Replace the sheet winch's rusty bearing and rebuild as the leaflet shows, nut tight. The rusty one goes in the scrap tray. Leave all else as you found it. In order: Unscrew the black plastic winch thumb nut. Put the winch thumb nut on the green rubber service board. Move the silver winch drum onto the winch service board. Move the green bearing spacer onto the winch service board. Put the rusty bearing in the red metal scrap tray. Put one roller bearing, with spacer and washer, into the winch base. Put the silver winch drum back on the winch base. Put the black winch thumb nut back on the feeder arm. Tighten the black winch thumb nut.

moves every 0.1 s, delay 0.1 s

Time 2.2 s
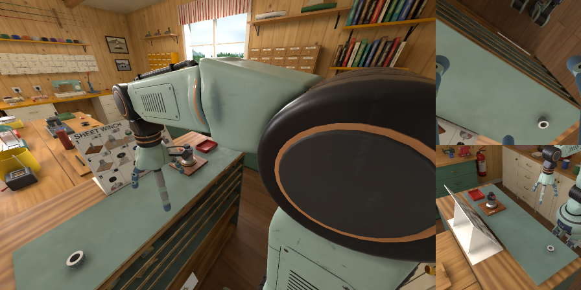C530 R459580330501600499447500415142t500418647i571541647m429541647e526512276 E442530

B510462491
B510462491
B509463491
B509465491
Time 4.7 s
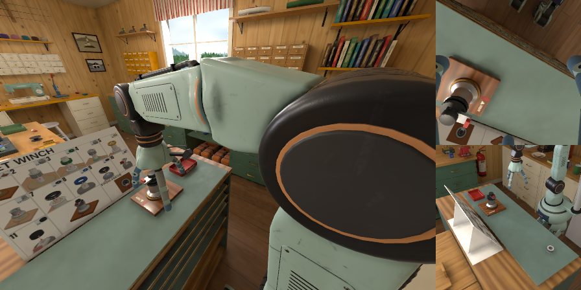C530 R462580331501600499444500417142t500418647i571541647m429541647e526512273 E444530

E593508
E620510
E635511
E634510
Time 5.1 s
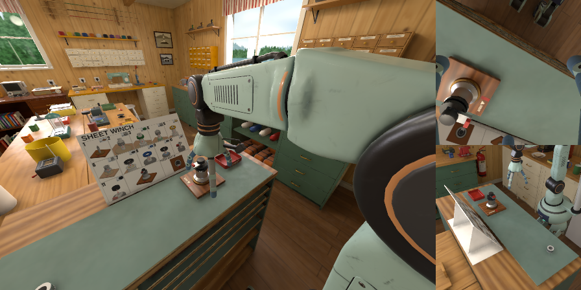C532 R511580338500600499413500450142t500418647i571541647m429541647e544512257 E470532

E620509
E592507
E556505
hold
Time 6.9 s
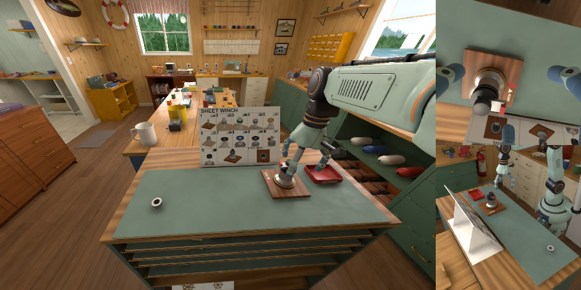C535 R568582347500600500405500533096t500439647i547527647m453527647e556516259 E498534

R510505534500514500500t500508500i490494500m510494500
R508504529500513500500t500508500i490494500m510494500
R507503523501510500500t500509500i490494500m510494500
R505502515501506500500t500509500i489494500m511494500
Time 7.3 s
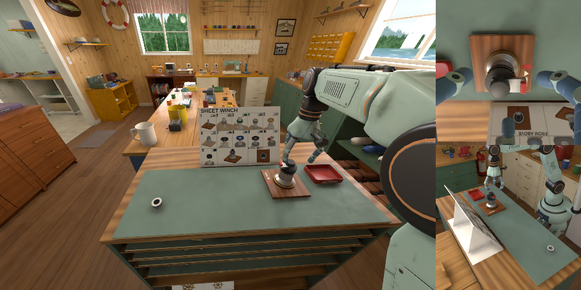C535 R571583358500600499412500547074t500448647i536521647m464521647e558523272 E498534

R503501509501504500500t500511500i490495500m510495500
R501501505t500512500i495497500m505497500
Rt500512500i497498500m503498500
Rt500505500
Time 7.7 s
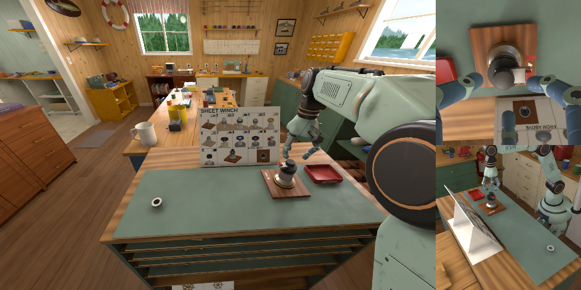C535 R572584361500600500414500551052t500462647i528516647m472516647e559524275 E498534

Rt500508497i487492495m514492495
R500499500500504500500t500505500i499500500m501500500
R500499500500522500500t500512497i487493495m513493495
R500500500500541500500t500501501i506503502m494503502
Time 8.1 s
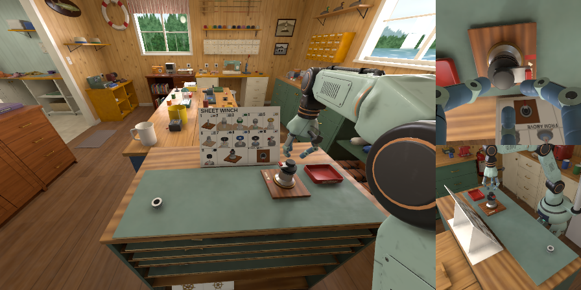C535 R572584361500600500427500568032t500473645i519511644m481511644e559524275 E498534

R500500500500551500500
R500500500500553500500
R500500500500553501500t500498501
R500500500500553501500
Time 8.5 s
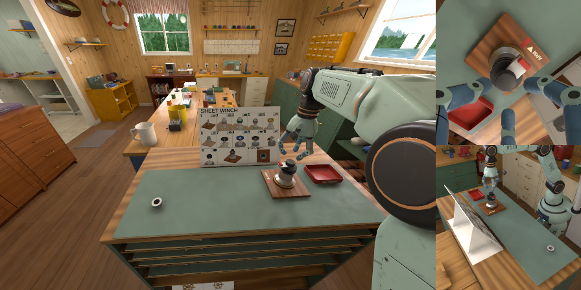C535 R572584361500600500487500599044t500469646i526515646m474515647e559524275 E498534

R500500500500554501500m499501500
R500500500500552500500
R500500500500552500500
R500500500501552500500
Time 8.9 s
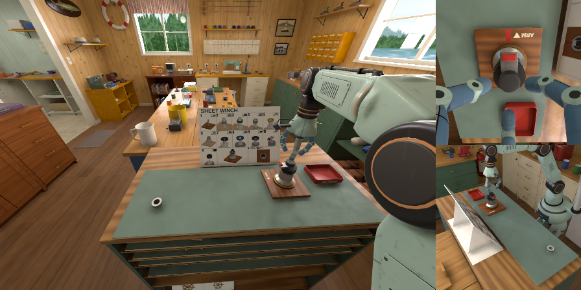C535 R572584361500600500562500579045t500469647i527515647m473515647e559524275 E498534

R500500500501553501500
R500500499500553501500
R500500500500554501500
R500501500500551500500
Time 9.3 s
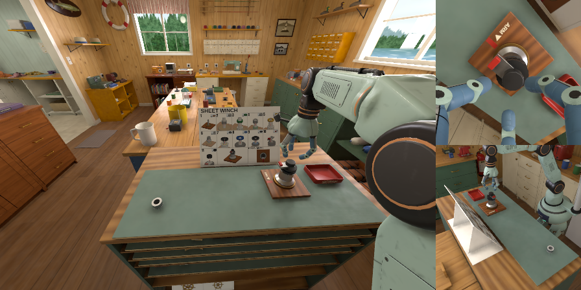C535 R572584361500600500600500510046t500469647i527515647m473516647e559524275 E498534

R502502500500538500500
R503504500500526500500
R503506500500520500500
R503506501500519500500
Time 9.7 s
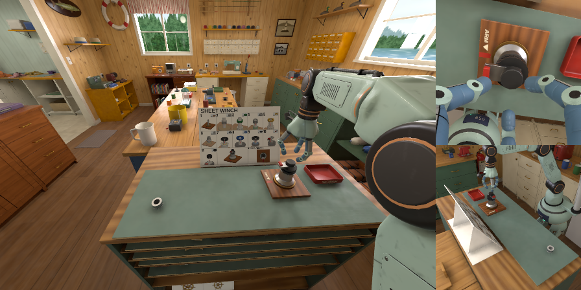C535 R573586361500600500592500462046t500469647i527515647m473516647e559524275 E498534

R503505501501519500500
R502505500501516500500
R501503500500510500500
hold
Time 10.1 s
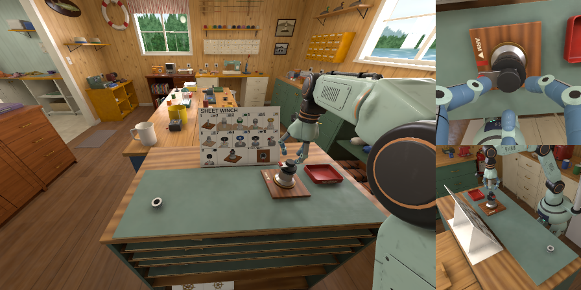C535 R574587361500600500583500444046t500469647i527515647m473516647e559524275 E498534

hold
hold
R500507500
R500514500
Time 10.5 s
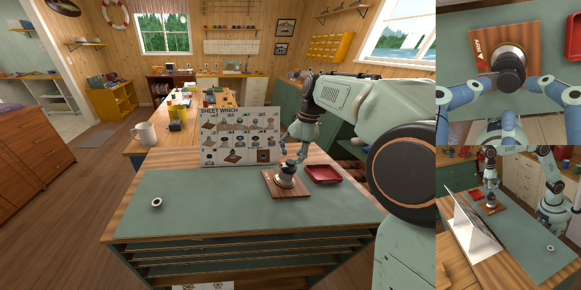C535 R574589361500600500583500444046t500469647i527515647m473516647e559524275 E498534

R500516500
R500513500
R500510500
R500508500
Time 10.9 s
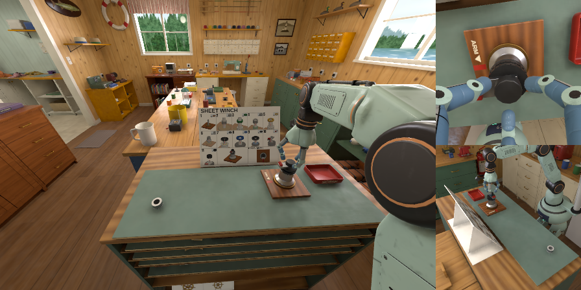C535 R574595361500600500583500445046t500469647i527515647m473516647e559524275 E498534

hold
R500501500
hold
Rt500512500i490495500m510494500
Rt500503499i496498499m504498499
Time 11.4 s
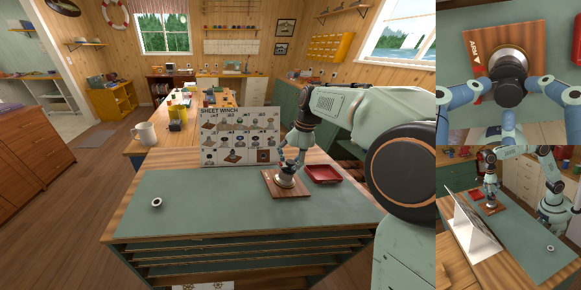C535 R574595361500600500583500445037t500474647i523513647m477513647e559524275 E498534

Rt500509497i488494496m512493496
Rt500500499i499500500m504497500
Rt500499501m499501501
Rt500506498i492495497m507496497
Rt500512495i484491492m514492492
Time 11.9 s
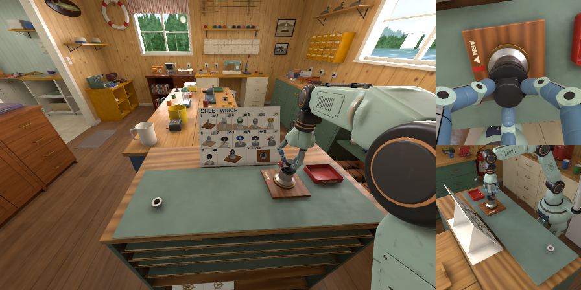C535 R574596361500600500583500445030t500476646i521512646m481511645e559524275 E498534

Rt500512495i484491492m515492492
hold
R500499500500488500500m513493494
R500500500500466500500
R500500500500451500500
R500499500500445499500t500511495i485490492m515493493
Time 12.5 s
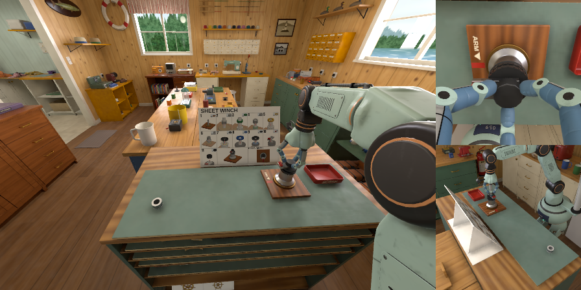C535 R574596361500600500597500475030t500476645i520512646m480510645e559524275 E498534

R500500500500445499500t500513495i483489491m517492492
R499500500500445500500t500515494i481487489m520491490
R500499500499446500500i480487488m521490489
R500500500500445499500i480486488
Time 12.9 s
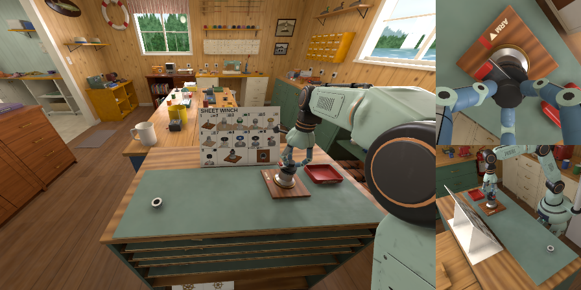C535 R574596361500600500584500554029t500477645i520513646m481511645e559525276 E498534

R499500500500446499500
R499499499500445499500
R500500499499445500500
R500500499499444500500
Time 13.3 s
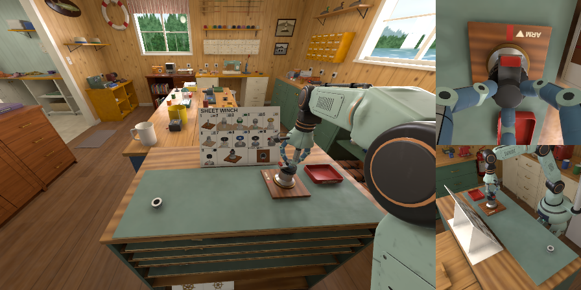C535 R574595361500600500518500598029t500477645i520512646m481511645e559525275 E498534

R500500499500446499500
R500500499500445499500
R500500499500445500500
R500500499499444500500
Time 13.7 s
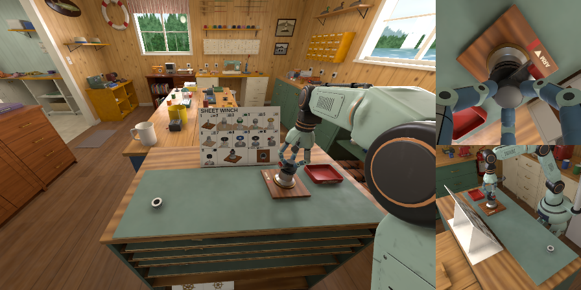C535 R574595361500600500440500580029t500477645i520512645m481511645e559525275 E498534

R500500499500445499500
R500500499500446499500m522491489
R500500499500445499500
R500500499500445499500
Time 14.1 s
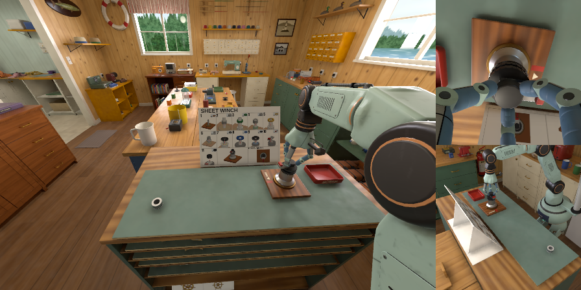C535 R574595361500600500400500500029t500477645i520512645m481511645e559525275 E498534

R500500499500445499500
R501500499499445499500
R501500499499445499500
R501500499500445500500
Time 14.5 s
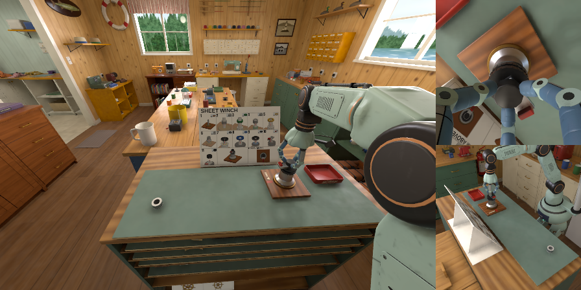C535 R574595361500600500425500434029t500477645i520512645m481511645e559525276 E498534

R501500499500458500500t500508497i490493495m512495495
R501500499500479500500t500501500i499500500m500500501
Rt500498500i502501500m498501500
Rt500497500i502501500m498502500
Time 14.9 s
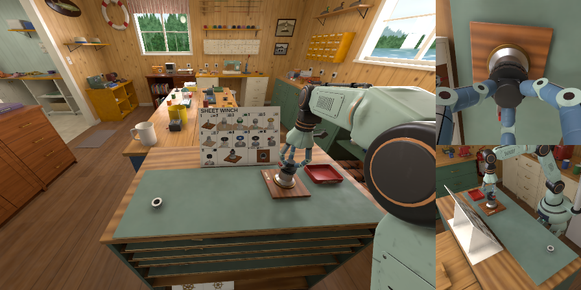C535 R574595361500600500465500406033t500475646i520513646m479511646e559524275 E498534

hold
hold
R500499500500505500500t500501500
R500496501500512500500
